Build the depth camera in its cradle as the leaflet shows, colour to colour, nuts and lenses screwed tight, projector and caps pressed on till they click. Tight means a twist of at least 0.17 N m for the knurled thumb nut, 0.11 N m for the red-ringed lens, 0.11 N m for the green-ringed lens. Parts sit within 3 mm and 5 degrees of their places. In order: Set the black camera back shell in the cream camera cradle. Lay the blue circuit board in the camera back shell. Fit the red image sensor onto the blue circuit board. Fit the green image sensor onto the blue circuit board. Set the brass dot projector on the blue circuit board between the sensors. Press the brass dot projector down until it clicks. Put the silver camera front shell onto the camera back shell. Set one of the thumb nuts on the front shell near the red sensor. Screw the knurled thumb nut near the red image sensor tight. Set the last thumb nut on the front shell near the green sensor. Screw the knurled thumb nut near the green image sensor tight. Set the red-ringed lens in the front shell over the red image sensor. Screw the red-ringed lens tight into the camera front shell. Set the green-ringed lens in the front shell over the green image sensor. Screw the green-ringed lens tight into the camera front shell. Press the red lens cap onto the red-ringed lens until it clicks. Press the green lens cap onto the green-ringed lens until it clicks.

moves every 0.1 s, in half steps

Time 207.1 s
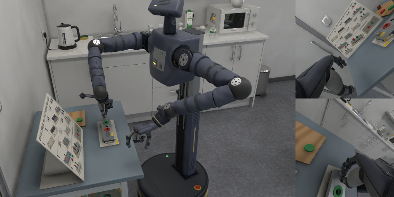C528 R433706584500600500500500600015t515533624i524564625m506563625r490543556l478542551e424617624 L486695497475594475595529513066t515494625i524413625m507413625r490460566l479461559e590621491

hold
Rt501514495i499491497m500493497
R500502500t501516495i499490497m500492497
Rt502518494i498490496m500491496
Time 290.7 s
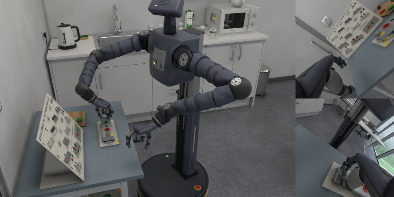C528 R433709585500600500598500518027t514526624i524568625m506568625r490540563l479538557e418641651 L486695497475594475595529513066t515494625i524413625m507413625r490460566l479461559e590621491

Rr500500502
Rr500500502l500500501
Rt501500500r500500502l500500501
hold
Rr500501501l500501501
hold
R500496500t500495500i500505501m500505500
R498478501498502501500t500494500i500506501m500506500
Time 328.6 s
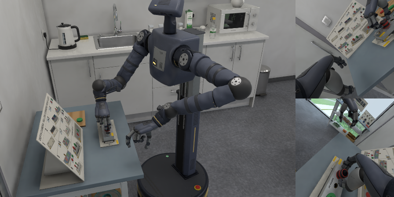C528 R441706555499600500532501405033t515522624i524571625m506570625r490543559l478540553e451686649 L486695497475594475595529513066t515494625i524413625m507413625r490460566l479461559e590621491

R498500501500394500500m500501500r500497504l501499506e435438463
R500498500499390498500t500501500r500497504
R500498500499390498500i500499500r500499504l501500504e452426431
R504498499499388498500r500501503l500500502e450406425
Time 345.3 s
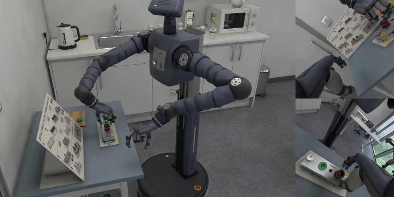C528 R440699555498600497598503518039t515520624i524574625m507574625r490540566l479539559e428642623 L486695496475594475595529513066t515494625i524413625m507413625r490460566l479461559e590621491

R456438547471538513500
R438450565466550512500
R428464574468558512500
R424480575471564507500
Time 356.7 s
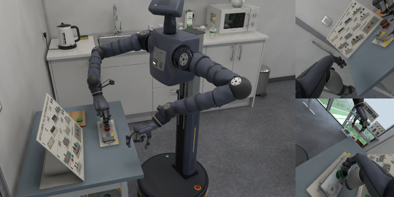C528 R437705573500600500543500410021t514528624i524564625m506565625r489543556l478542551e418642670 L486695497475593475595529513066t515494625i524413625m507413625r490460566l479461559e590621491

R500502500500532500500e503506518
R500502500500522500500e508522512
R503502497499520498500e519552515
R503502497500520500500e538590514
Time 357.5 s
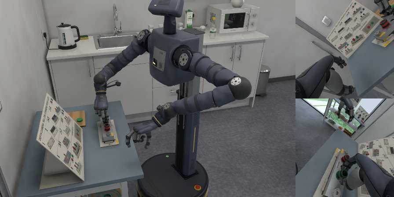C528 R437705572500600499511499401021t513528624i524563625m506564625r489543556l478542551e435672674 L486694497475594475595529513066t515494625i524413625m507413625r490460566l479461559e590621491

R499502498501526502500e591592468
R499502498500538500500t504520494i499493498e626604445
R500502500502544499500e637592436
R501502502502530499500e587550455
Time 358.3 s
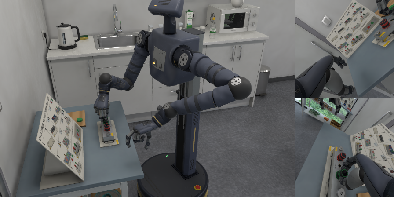C528 R437705572500600500482500402021t515528624i524564625m506564625r489543556l478542551e462694662 L486695497475594475595529513066t515494625i524413625m507413625r490460566l479461559e590621491

R501502502502498499500t500503500i500499500m500498500
R501502502500496500500t500499500i500501500m500501500
R500504500500492500500t500497500i500502500m500502500
R501504502500474500500t500497500i500503500m500503500
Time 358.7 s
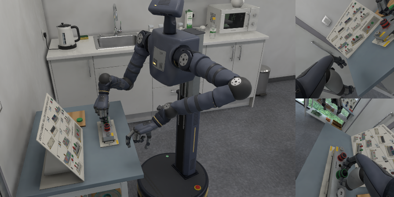C528 R437705572500600500488500401026t514525624i524566625m506566626r489543556l478542551e462694663 L486695497475594475595529513066t515494625i524413625m507413625r490460566l479461559e590621491

R500502500500450500500t500496500i500504500m500504500
R498500501500424500500t500498500
R498498501500402500500m500503500r500499501l500499501
R498498501499392498500r501497503l500500503
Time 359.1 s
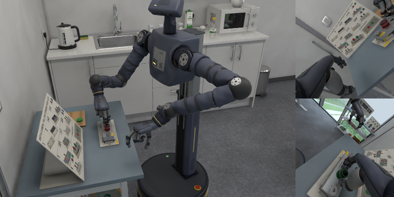C528 R437706573499600500537501407032t514523624i524569625m506570626r489542556l478542551e451687661 L486695497475593475595529513066t515494625i524413625m507413625r490460566l479461559e590621491

R498498499499390498500i500501500r500498506l500499504e443452444
R499498498499390498500r500499504l501497504
R503498497500390500500t501500500i499501500m500500499r500500503l501498505e435426438
R501498498500390500500r500500502e423402444
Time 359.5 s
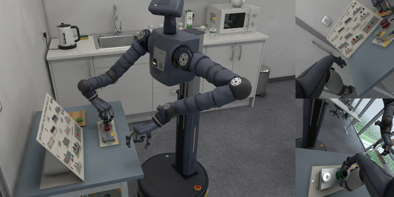C528 R437705572499600500596501473033t515523624i524570625m506571625r490540562l478539557e438675649 L486695496475594475595529513066t515494625i524413625m507413625r490460566l479461559e590621491

R498498501500390500500r500500502e431392437
R498498501502392499500r500500502l501500502e453392426
R500498500502392499500r500500502e472396421
R500500500500392500500r500500502e485400423
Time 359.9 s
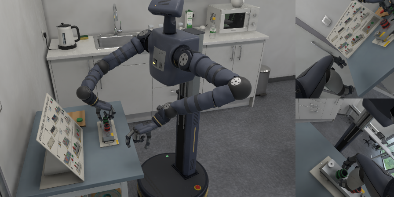C528 R437705572500600500586500551033t515523624i523570625m506571625r490540564l479539560e427652634 L486695496475594475595529513066t515494625i524413625m507413625r490460566l479461559e590621491

R500500500500392500500r500500502e496404424
R500498500500392500500e505408432
R500500500500394500500e510424445
R501500502502412499500e511444461
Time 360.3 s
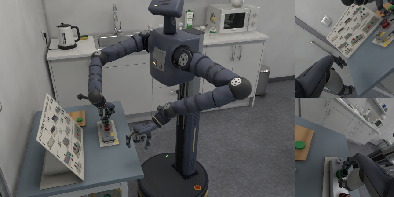C528 R437705572499600499525501597033t515523624i523570625m506571625r490540566l479539560e427633621 L486695496475594475595529513066t515494625i524413625m507413625r490460566l479461559e590621491

R501500502502436499500
R500500500500466500500
hold
hold
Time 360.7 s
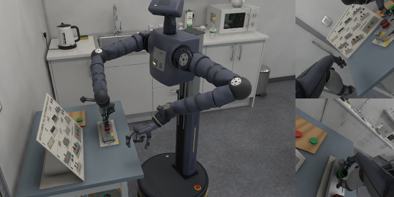C528 R437705572500600500503500600033t515523624i523570625m506571625r490540566l479539560e428629618 L486695497475594475595529513066t515494625i524413625m507413625r490460566l479461559e590621491

hold
hold
Re499510504
Re500526506
Rt500502500i500498500m500498500e499530511
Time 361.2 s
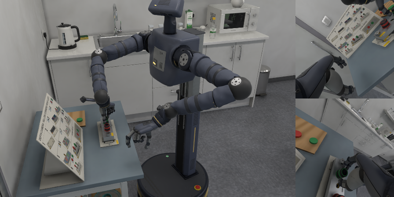C528 R437705572500600500503500600033t515523624i523570625m506571625r490540566l479539560e428632619 L486695496475594475595529513066t515494625i524413625m507413625r490460566l479461559e590621491

Rt500505500i500496500m500496500e499524511
Ri500496500
R500498500500504500500t500504500i500495500m500496500
Rt500504500i501500500m500496500e501508502
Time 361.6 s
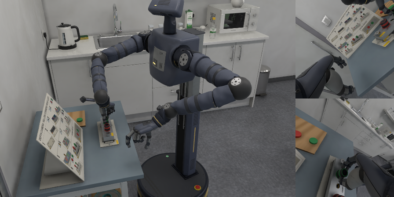C528 R437705572500600500505500600025t515527624i524567626m506567625r490540566l479539560e428635620 L486695497475594475595529513066t515494625i524413625m507413625r490460566l479461559e590621491

R500500500500508500500t500499500m500496500
R500500500500514500500t500505499i500496499m500498499l500500499
R500500500500532500500t501513496i499492498m500495498r500500497l500500498
R500500500500552500500t501515496l501500497
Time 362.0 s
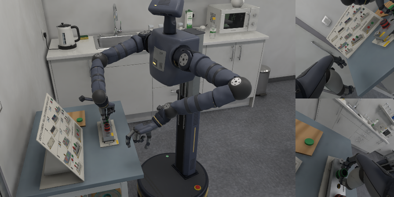C528 R437705572500600500517500598023t515528624i524566625m506566625r490540565l479539559e428637621 L486695497475594475595529513066t515494625i524413625m507413625r490460566l479461559e590621491

R500500500500576500500i499493498m500494498r500500497
R501500502500594500500r500500497l501500497
R501500502499602498500t502514496i498492498r500500497
R501500502499606498500m500493497r500500497l500500498
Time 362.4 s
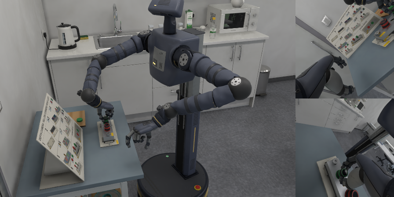C528 R437705572500600500573500568022t514529624i524565625m506566625r490540561l479539555e426641628 L485695496475594475595529513066t515494625i524413625m507413625r490460566l479461559e590621491

R501500502498606501500t503517495i498492498r500500497l500500498
R501500502498606501500t503518495i499491498m499492497l500500498
R501500502500606500500t503520494i499490498r500501498l500501498
R501500502500606500500r500501498l500501498
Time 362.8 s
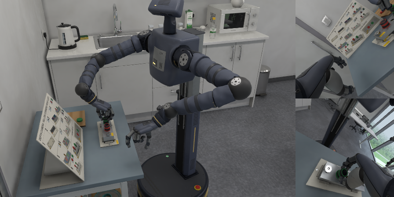C528 R437705572499600500600501495021t515529624i524565625m506565625r490540558l479539553e420645646 L486695497475594475595529513066t515494625i524413625m507413625r490460566l479461559e590621491

R501500502500604500500i498491497
R502500501498604501500
R502500501498598501500r499501499l500501499
R502500501498590499500
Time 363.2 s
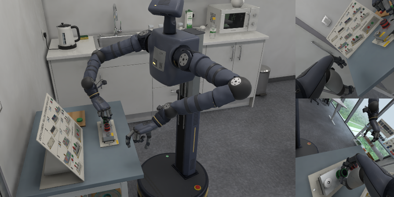C528 R437705573499600501569501428021t515529624i524565625m506565625r490541557l478540552e419645665 L486695497475594475595529513066t515494625i524413625m507413625r490460566l479461559e590621491

R502500499498576499500
R502500499498550501500r500502499l500501500e504502528
R502500499500530500500
R501500498500522500500e509522510
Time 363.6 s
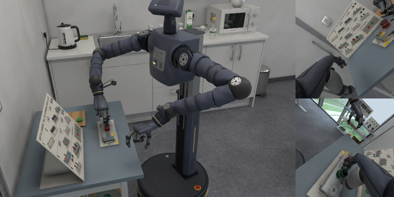C528 R437705573500600500534500406021t514529624i524565625m505565625r490543556l478542551e419645673 L486695497475594475595529513066t515494625i524413625m507413625r490460566l479461559e590621491

R503500497500520500500e518546511
R507498496501518502500e534578509
R505498494501520502500e561618502
R503500497500522500500e580628495
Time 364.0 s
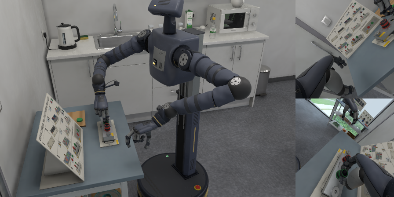C528 R437705572500600500520500402021t514528624i524564625m505564625r490543556l478542551e427661675 L485695497475594475595529513066t515494625i524413625m507413625r490460566l479461559e590621491

R500500500500522500500e582612488
R501500498501520502500e577590479
R501500498501526502500e592590464
R503500497501540502500e629604442
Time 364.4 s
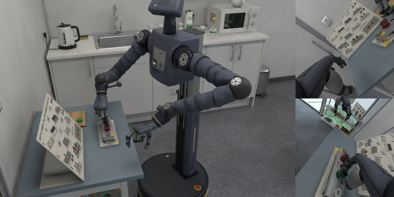C528 R437705572500600499503499400021t514528624i524564625m505565625r490543556l478542551e445682671 L486695497475594475595529513066t515494625i524413625m507413625r490460566l479461559e590621491

R502500499502544499500e633590435
R502500499502526499500e581546457
hold
hold
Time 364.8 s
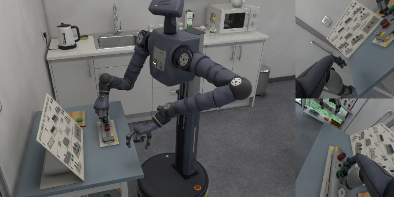C528 R437705573500600500482500402021t514529624i524565625m505565625r490543556l478542551e462694663 L486695496475594475595529513066t515494625i524413625m507413625r490460566l479461559e590621491

hold
Rt503512497i499494499m500495499
Rt500502500i500499500m500499500
R502500499500496500500t500499500i500501500m500501500
